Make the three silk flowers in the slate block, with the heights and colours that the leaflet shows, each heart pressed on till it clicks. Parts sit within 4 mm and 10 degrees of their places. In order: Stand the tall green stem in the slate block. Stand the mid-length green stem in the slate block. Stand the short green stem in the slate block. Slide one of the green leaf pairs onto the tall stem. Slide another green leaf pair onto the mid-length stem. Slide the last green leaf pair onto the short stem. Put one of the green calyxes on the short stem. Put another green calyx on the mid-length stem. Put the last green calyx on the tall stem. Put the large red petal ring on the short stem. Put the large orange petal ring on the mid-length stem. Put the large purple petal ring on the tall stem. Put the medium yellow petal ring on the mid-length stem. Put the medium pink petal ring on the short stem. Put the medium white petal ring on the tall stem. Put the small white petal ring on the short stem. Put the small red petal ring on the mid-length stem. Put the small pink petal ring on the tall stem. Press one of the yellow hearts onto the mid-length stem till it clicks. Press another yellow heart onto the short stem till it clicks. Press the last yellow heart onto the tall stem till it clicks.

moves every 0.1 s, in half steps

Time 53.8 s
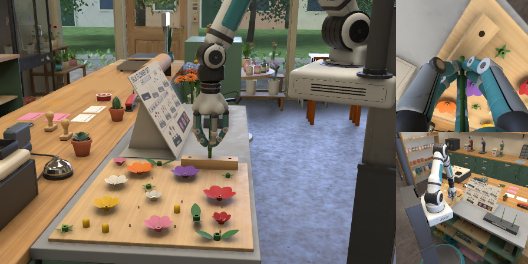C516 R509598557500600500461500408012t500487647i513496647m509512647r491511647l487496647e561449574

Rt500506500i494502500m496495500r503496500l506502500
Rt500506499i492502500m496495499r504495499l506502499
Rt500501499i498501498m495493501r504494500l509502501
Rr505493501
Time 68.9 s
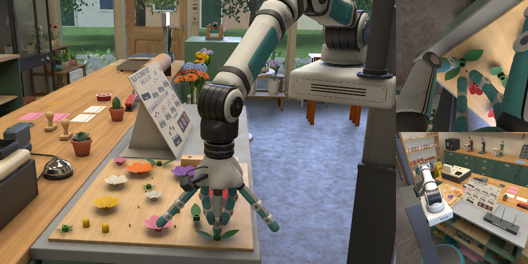C516 R511609453500600500507500600026t500479647i613463629m512517647r488517647l388463629e563492523

R500528500
R502526501
R502520501
R502508501
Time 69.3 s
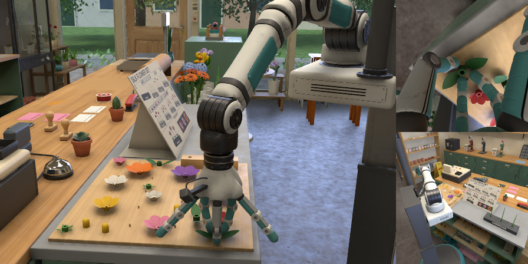C516 R511614452500600500507500600026t500479647i613463629m512517647r488517647l388463629e562496522

R502502504
hold
hold
Rt500502500m499498500r501498500
Rt500505500m497496500r503496500
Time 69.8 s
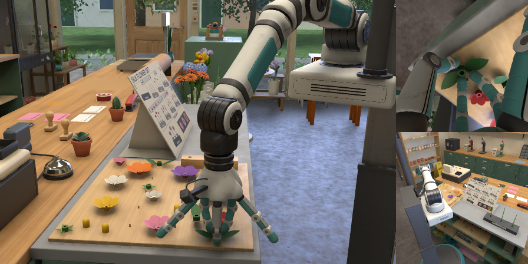C516 R511614453500600500507500600024t500480647i613463629m512516647r488516647l388463629e562496522

Rt500505500
Rt500505500m497495500r503495500
Rt500502499m498498499r501498499
Rt500504498i497501503m497496498r503496498l504501504
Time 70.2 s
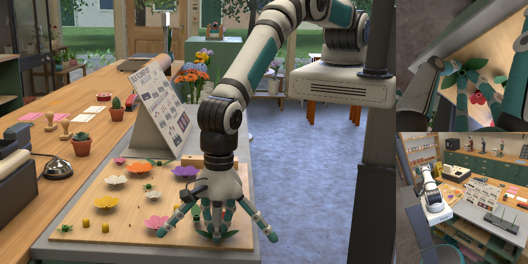C516 R511614453500600500507500600014t500485646i613463629m509512647r491512647l388463629e562496522

Rt500505498i495502505m497496498r503496498l506502505
Ri494502506l506502505
Ri494502505l506502505
Rt500503498l506502505
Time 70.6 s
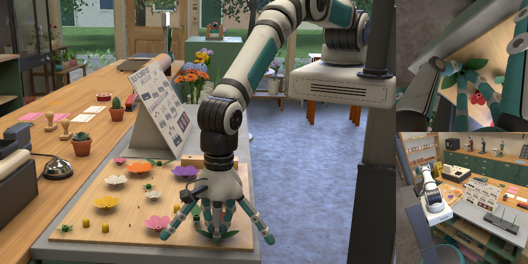C516 R511614453500600500507500600012t500486646i605466636m508511646r492511647l394465635e562496522

Rr502497498l506502505
R502494501i501500499l504501503
R502478501l501500500
R502462504
